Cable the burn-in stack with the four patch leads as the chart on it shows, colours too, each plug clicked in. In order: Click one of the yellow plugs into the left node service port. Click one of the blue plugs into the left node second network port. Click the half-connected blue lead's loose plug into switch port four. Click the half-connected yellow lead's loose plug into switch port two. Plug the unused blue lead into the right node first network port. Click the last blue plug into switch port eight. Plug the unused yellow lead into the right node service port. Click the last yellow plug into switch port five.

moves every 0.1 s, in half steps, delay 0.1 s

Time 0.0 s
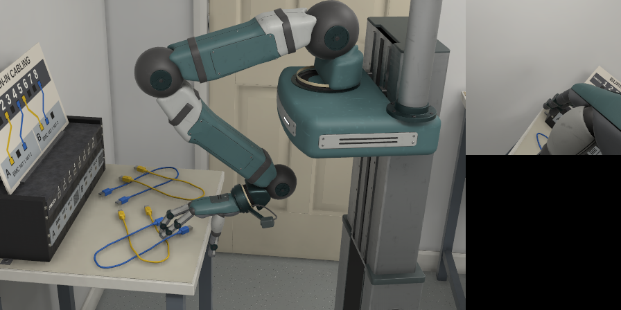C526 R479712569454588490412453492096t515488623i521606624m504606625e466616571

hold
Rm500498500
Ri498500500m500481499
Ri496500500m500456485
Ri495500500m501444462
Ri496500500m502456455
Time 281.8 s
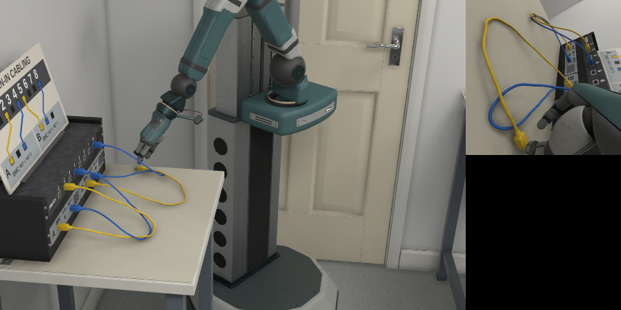C526 R439728701464592518455500411011t515528624i515566625m507543574e511607750

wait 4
R500500500500500500500
hold
hold
R494506499495508494500
R492512499492518486500
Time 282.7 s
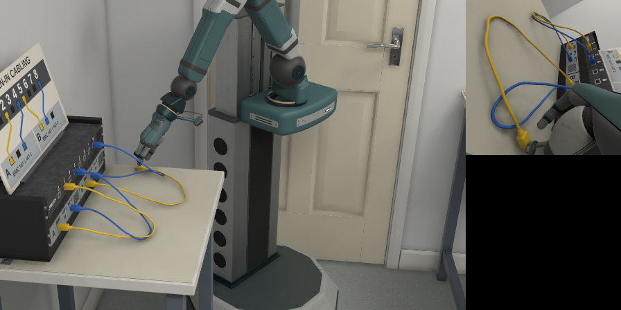C526 R439728701464592518455500411011t515528624i515566625m507543574e510608749

R490520500492520486500
R490524503494516489500
R491524505495510494500
R494520505499504498500
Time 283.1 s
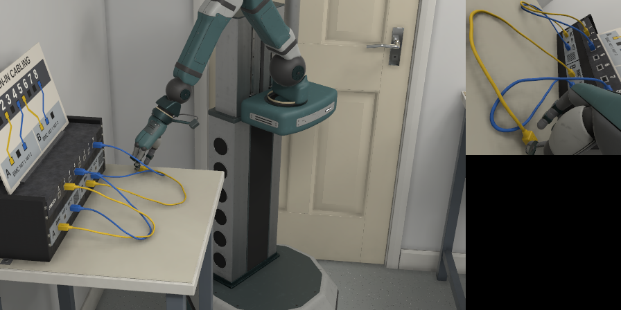C526 R437732701475595517444500417011t515528624i515566625m507543574e506610748

R497512503
R498504501500500500500
hold
hold
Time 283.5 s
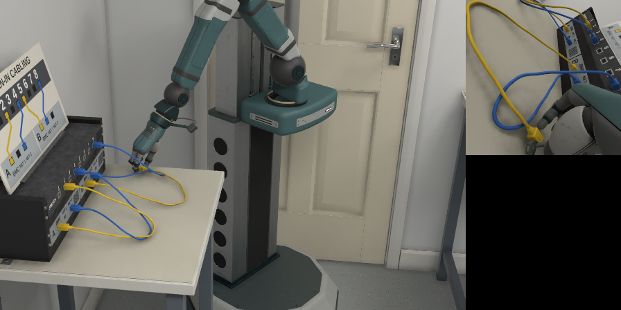C526 R436735702476596517442500419011t515528624i515566625m507543574e504611747

Rt500504500i500495500
hold
Rt500504500i500495500
Rt500504500i501494500
Rt500504500i501494500
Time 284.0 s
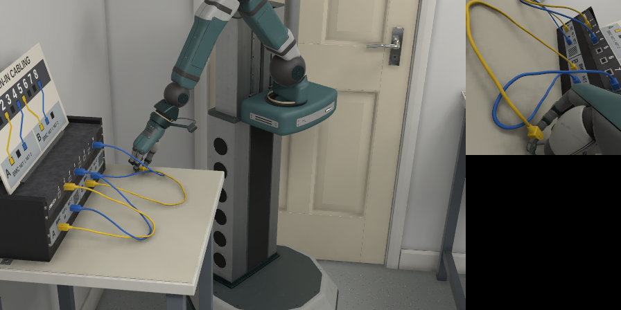C526 R436735702476596517442500419006t515532624i515562626m507543574e504611747

Rt500499500i501495500
Rt500503499i500495498m500500499
Rt500507498i501492497m500500497
Rt501512497i501490496
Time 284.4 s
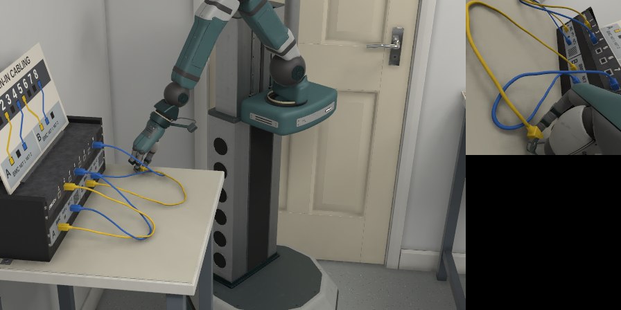C526 R436735702476596517442500419005t515531625i516559626m507543574e504611747

Rt501510497i501492497m500500497
Rt501507498i501495498m500500497
Rt501505499i501496499m500500497
Rt500505499i501495499m500500497
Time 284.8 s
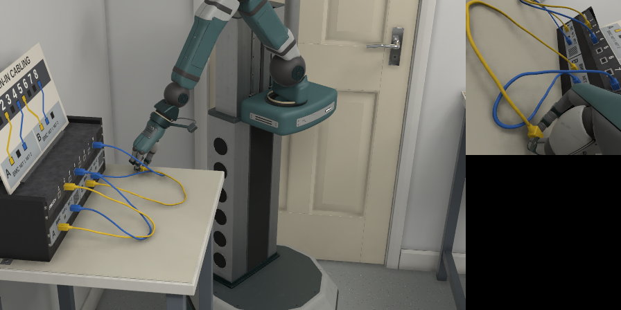C526 R436735702476596517442500419003t515533624i516559625m507544571e504611747

Rm500500497
hold
hold
hold
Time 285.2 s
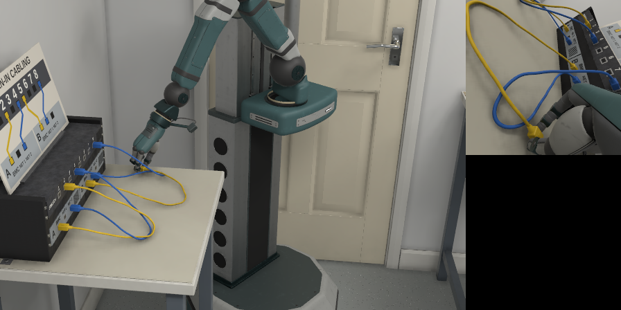C526 R436735702476596517442500419004t515533625i516559626m507544567e504611747

hold
R503502500510480515500
R507506499518460532500
R510508500520456541500t501506498
R510508500519458543500t501507498i501493498
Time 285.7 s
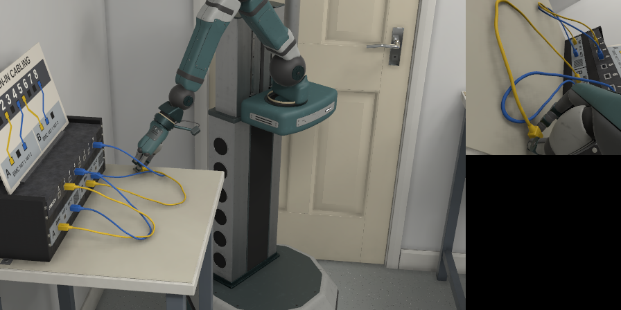C526 R436735702458589518458499409004t515533624i516559626m507544567e505611746

R508510501516462549500t501508498m500501498
R508510501513468548500t500508498i501491497
R506506501509480531500t501509497i502490496m500500497
Rt501510497i502488496m500500498
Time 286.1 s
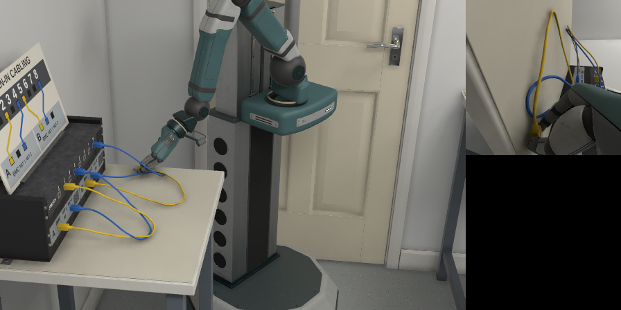C526 R437736702427568512483500401003t515534624i516559626m507545565e502614743

Rm500500498
Rt500507498i501492497
Rt500504499i501494498
Rm500500502
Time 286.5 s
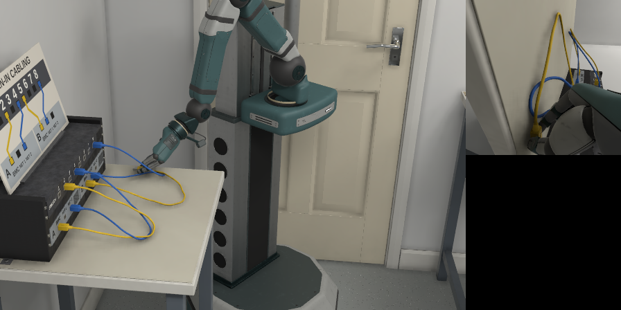C526 R437736702426566512484500401003t516534624i516559626m507545563e502615742

hold
Rt500505499m500500503
hold
hold
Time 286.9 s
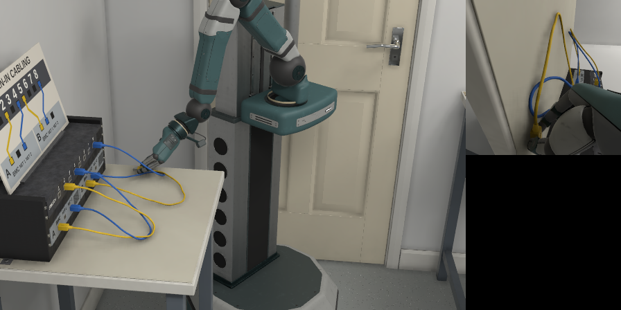C526 R437736702426566512484500401004t515533624i516559625m507544566e502615742

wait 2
Rt500507498i501493498m500499501
Rt501512496i502488496
R500496500t501516495i502484494m500500499
R500490500m500500497
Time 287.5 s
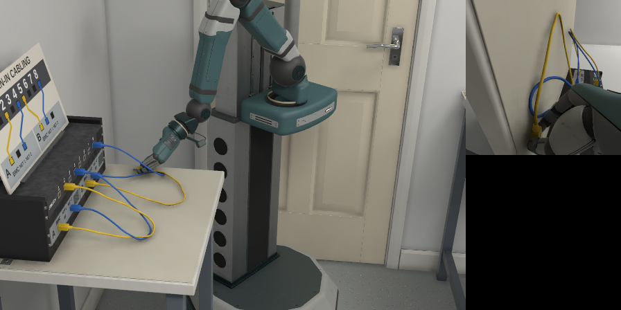C526 R437736702426566512484500401003t515533624i516559625m507544567e502615742

R500482500i503484494
R502470499m500501498
R505440493m500501498
R512414486499498498500
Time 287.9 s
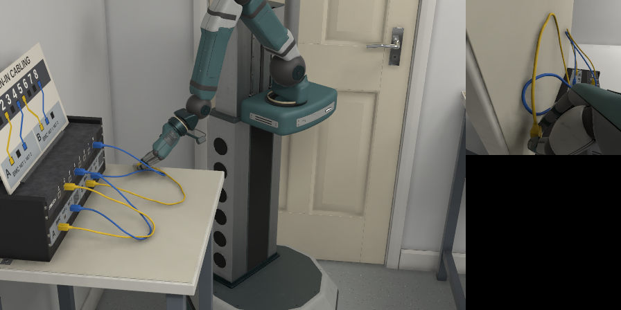C526 R437732702426566512484500401002t515534624i516558625m507544564e505612744

R525408470497494497500t502518494i503481493
R532416454499490496500t502522492i503478491
R530430438501488494500t503525490i504475489
R521442424499488493500t504528488i502472486
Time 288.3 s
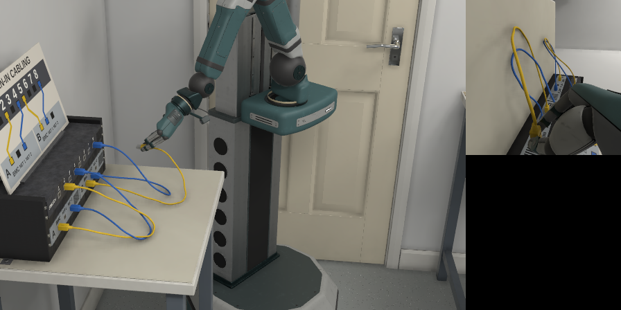C526 R441715697427567509488499401003t515534624i517558625m507545563e520603753

R507458410499488493500t508529487i498470484
R493476403499490493500t511530486i503468482
R485488399499490496500t513531486i505469483
R480492398499492496500
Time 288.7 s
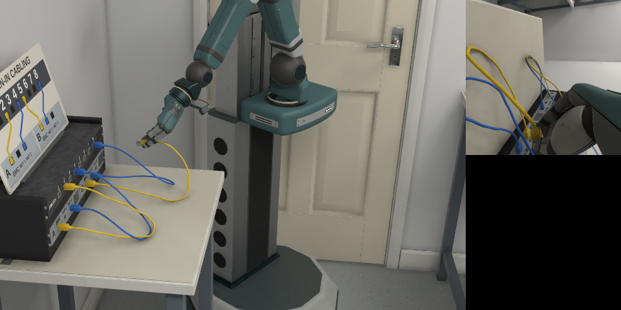C526 R444704680430571502497500400000t509536623i518557626m507545563e522603751

R468496403499494496500
R454500411
R435504432499502498500
R424508453499506498500
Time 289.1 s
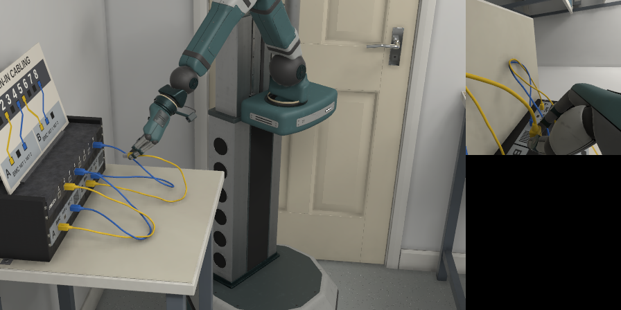C526 R438703659432573499502500400002t516534624i516557625m507545563e515609739

R423510475498506501500
R432510488498506501500t503533484i506470484
R446508497498506501500
R461506503498504501500
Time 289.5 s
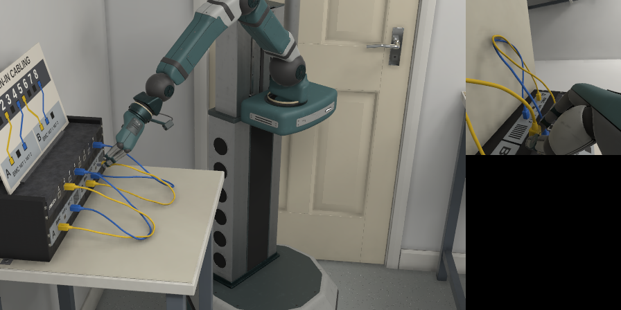C526 R422705650433574502498500400002t518534625i516557625m507545563e506618732

R478502505t502530487i506472486
Rt501522491i504478491m500500499
Rt500515495i503485495
R500500500500500500500
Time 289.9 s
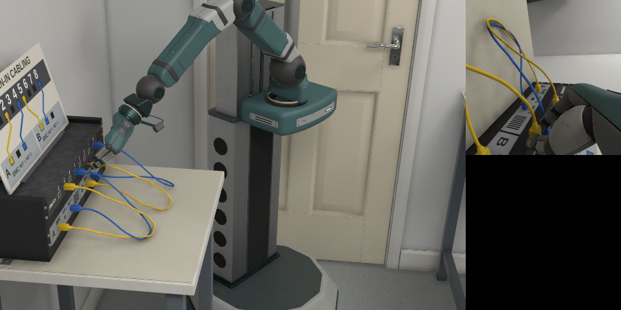C526 R415706650433574503495500400002t518534624i516558625m507545563e503620731

Rt500515495i503484494
hold
hold
R498500501498500501500
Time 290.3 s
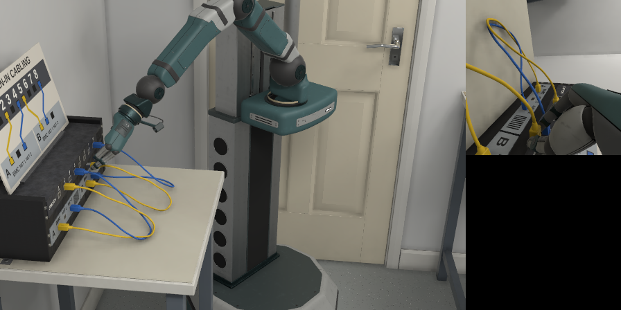C526 R415706650433574503495500400003t516534624i517559626m507545562e503621731

R496500501497500505500
R493502501498498510500
R490502500498498510500
R490502500498498510500
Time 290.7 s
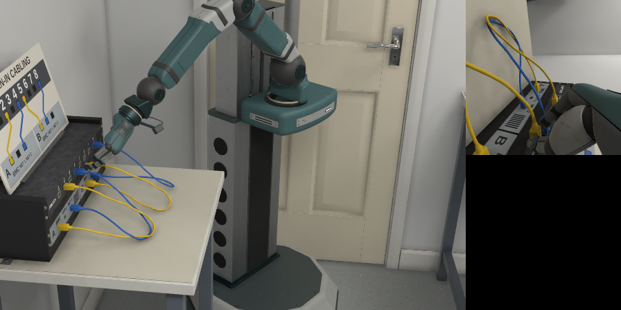C526 R414706650430571502496498400003t516534624i516558626m507545562e502621731

R493500501
R494500502
R494498502
R494500502
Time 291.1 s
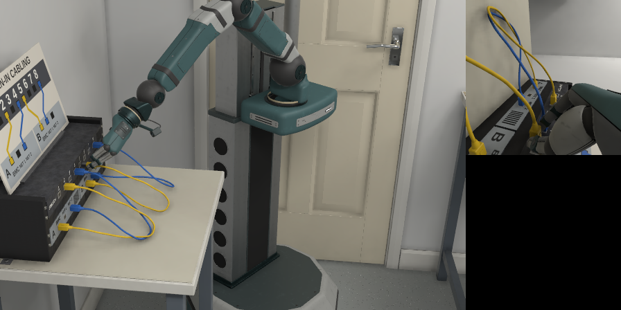C526 R412706650427568500497497400003t516534624i516558626m507545562e502621731

R494500502500502500500
R494500499
hold
R499500498t500515495m499500501
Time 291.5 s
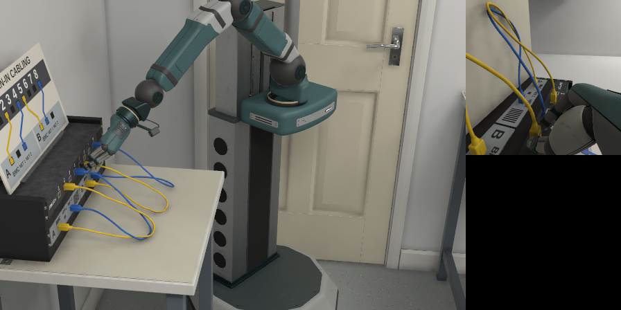C526 R411706650427568501496497400003t516534624i516558626m507545562e501622731

R497502497496502501500
R497502497494502502500
R499502496493502503500t500518493i503481492
R497502497490502503500t501522491i504478490
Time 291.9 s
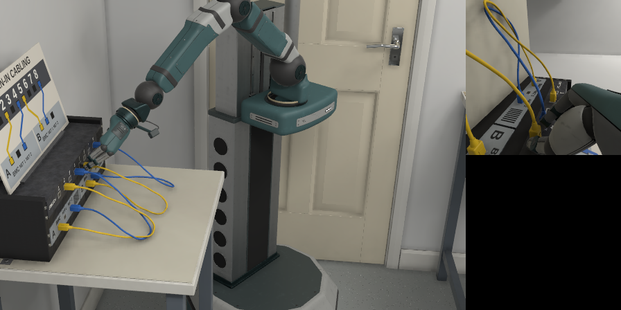C526 R410706650427568500495495400003t516534624i516558626m506545563e501622731

R496502498491502502500t501525489i504475488
R497500500t501529488i505473487
R497496503504500499500t502531486i506470484
R495496504510498497500t502532485i506469483
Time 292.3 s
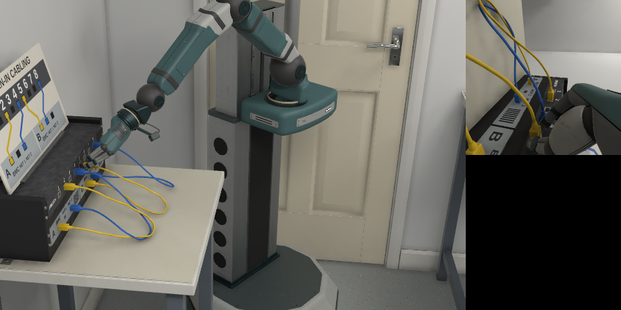C526 R410706650426567498493489401002t516534624i516557625m506545563e501622731

R495496504516496495500
R496496501518494493500
R496496501515496496500
R494498499504498499500
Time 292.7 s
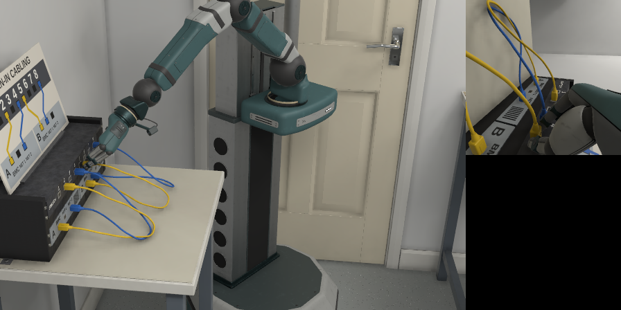C526 R410706650428569503496500400002t515534624i516557625m506545563e501622731

R494502499488504504500
R493502501482506507500
R494500502493504503500
R496498501502500499500
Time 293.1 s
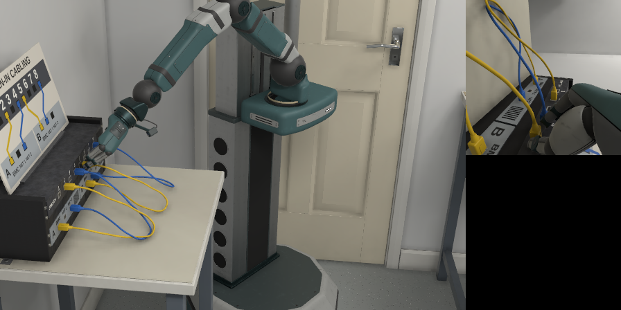C526 R409706650427568501495497400002t515534624i516557625m506545563e500622731

hold
hold
hold
hold
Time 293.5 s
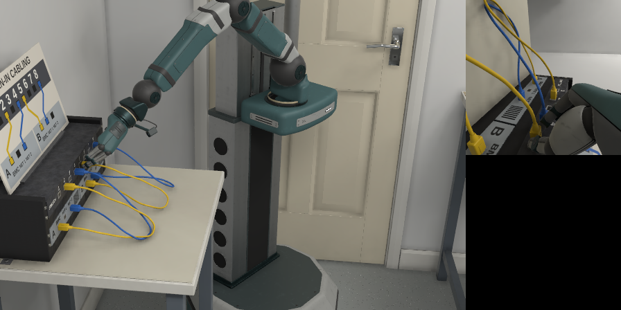C526 R409706650427569501495496400002t515534624i516557625m506545563e500622731

hold
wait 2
R500500500
hold
hold
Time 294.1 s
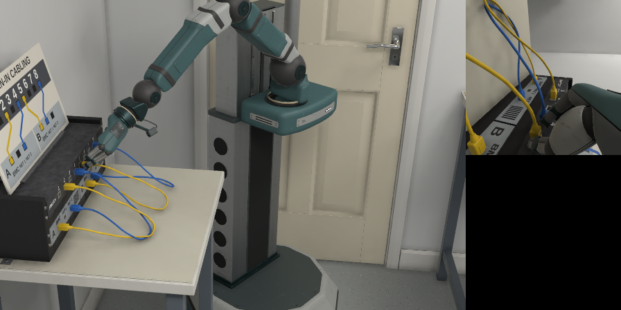C526 R409706650427569501495496400002t515534624i516557625m506545563e500622731

hold
Rt502525490i504476488
R497498500t501509497i501491497
R496498501t500499500i500501500
Rt500497500i500503500
Rt500495500i500505500
Ri499505500m500498503
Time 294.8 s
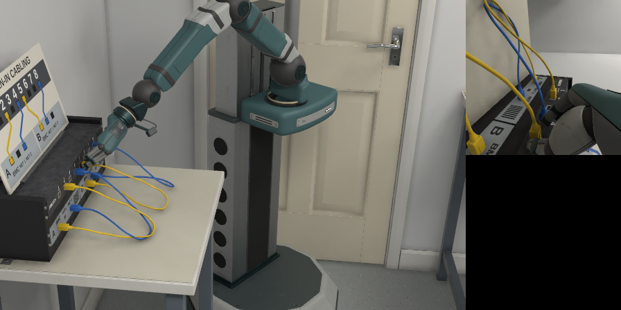C526 R409706650427568501494496400006t515532624i516560626m506545563e500622731

Ri499504500m500497505
Rt500500501i499502500m500500506
Rm500500504
Rt500501500m500500503
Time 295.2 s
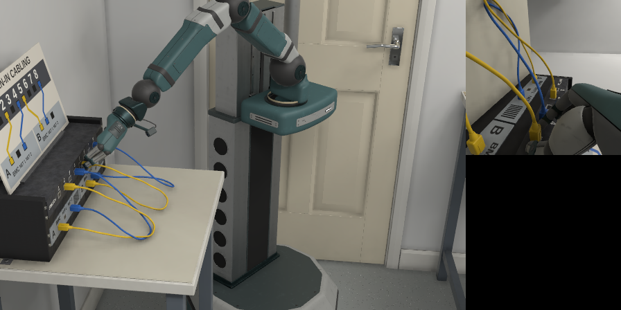C526 R408706650427568501494496400011t515528624i516565626m506543568e500623731

Rm500500502
Rm500500502
R503500500m500500502
R514500499501498502500m500500502
R526502497501496502500m500500502
R530502496500496500500m500500502
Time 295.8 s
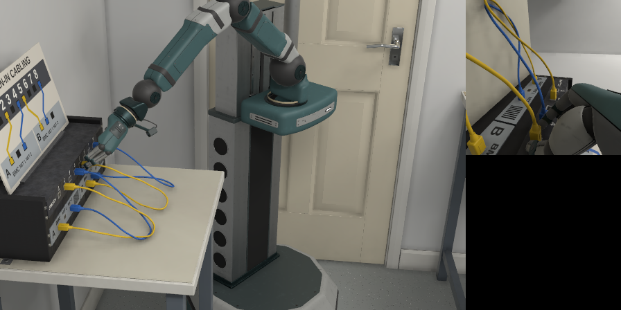C526 R409706650427568501495496400009t515529624i516565626m506543571e501622731

R527502496m500500502
R516502497500498500500m500501502
hold
R502500499
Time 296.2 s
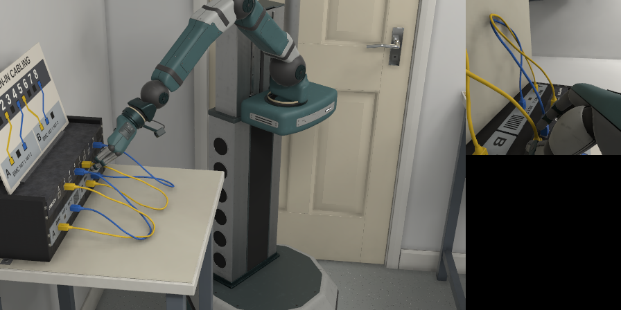C526 R415706650427568499498496400009t515529624i516565626m506543573e503620731

hold
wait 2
Rt500504500i500494500
hold
Rt500504500i500494500
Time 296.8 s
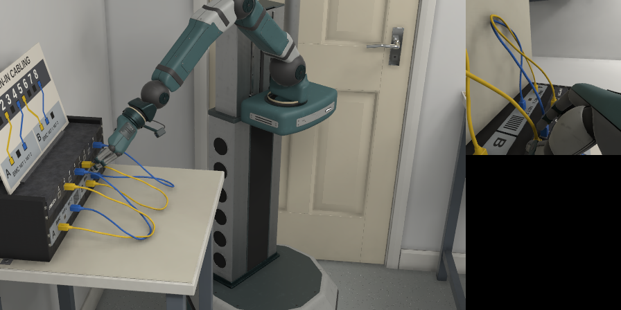C526 R415706649427568499498496400010t515529624i516565626m506544574e503620731

Rt500504500i501494500
Rt500504500i501494500
Ri501494500
Rt500504500i501494499
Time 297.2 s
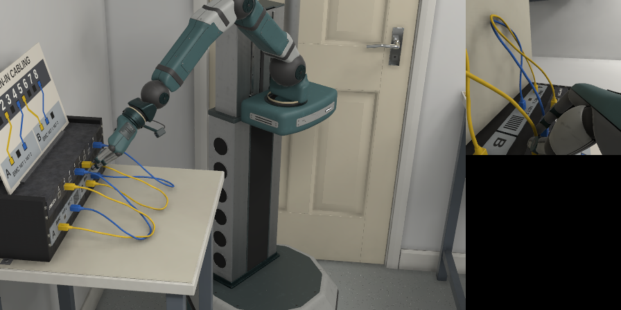C526 R415706649427568499498496400000t515535624i516556626m506544574e503620731

Rt500504500i501494498
Rt500505500i501494498
Rt500505500
R498500501t499500500
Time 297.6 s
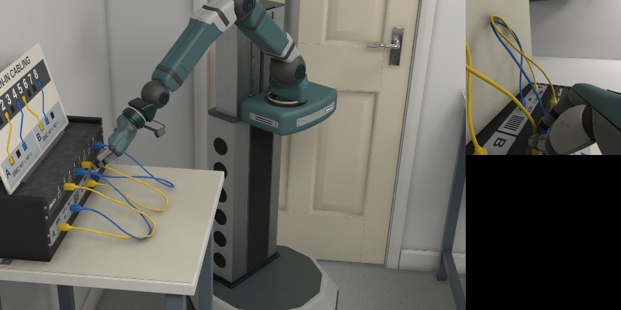C526 R415706649427568499498496400000t516538625i517553626m506544574e503620731

R497500500t500504498
R494500499t500509497i501489497m500500498
R490498500t501514495i502486495m500500497
R488498502500502500500m500500497
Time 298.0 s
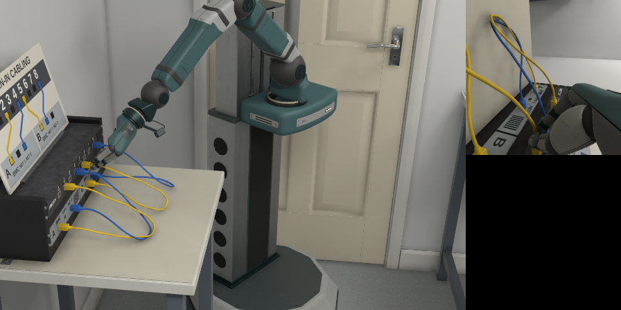C526 R415706649427568499498497400000t516538625i517552626m506544574e503620731

R487498500m500500497
R484498500m500500497
R483500501500502500500m500500497
R481498502m500500497
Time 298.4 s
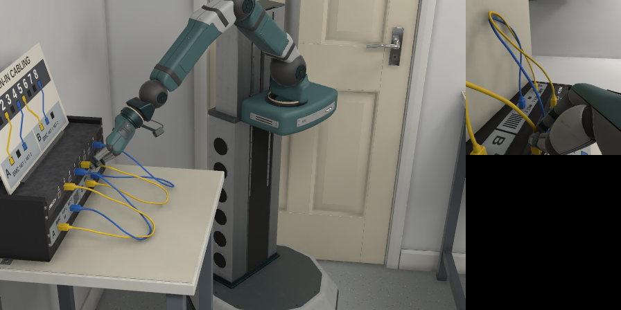C526 R414706649427568500497497400000t516539624i516553626m506544571e502621731

R480496498m500500497
R482496497m500500497
R482498499m500500497
Rm500500497
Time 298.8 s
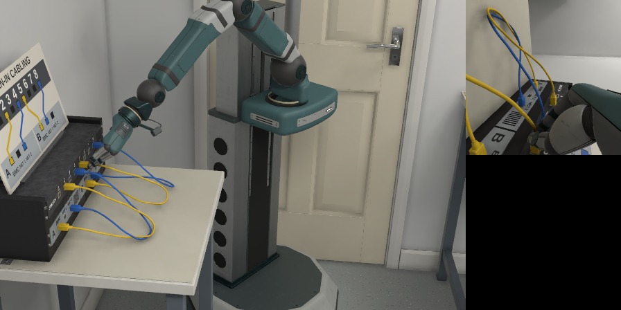C526 R412706650427569501496497400000t518539624i516553626m506544566e502621731

R483498498
Rm500501498
Ri502486495
hold
hold
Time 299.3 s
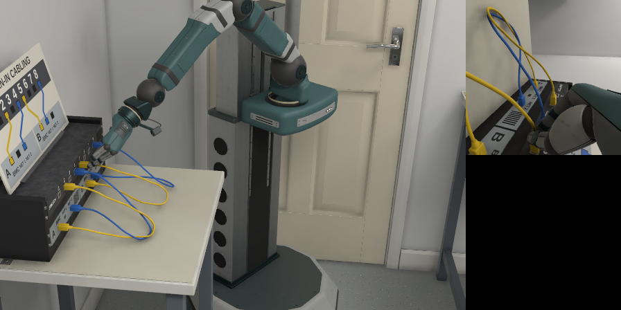C526 R412706650427569501496497400000t519540624i516553626m506545563e502621731

hold
hold
R486500498i502487495
R490500498t496503498i501496498m500500502
